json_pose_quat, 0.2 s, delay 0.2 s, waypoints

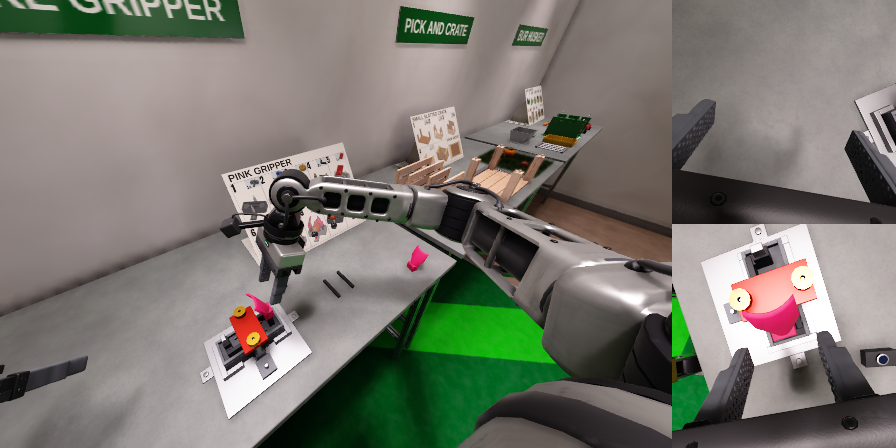R 428 -37 149, -7 35 -93, 99 14 -2, 54. L 410 296 176, 55 -20 -81, -34 -94 0, 110. Base. Camera 118 -37 525, 71 -34 -61, -43 -90 0
{"right": {"position": [0.428, -0.037, 0.149], "rotation": [0.144, -0.645, -0.742, -0.112], "gripper": 0.054}, "left": {"position": [0.410, 0.296, 0.176], "rotation": [0.053, 0.937, -0.166, 0.304], "gripper": 0.110}, "base": [0.000, 0.000, 0.000]}

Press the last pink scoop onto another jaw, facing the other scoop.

{"right": {"position": [0.439, -0.069, 0.155], "rotation": [0.124, -0.755, -0.638, -0.086], "gripper": 0.058}, "left": {"rotation": [0.055, 0.936, -0.167, 0.305]}}
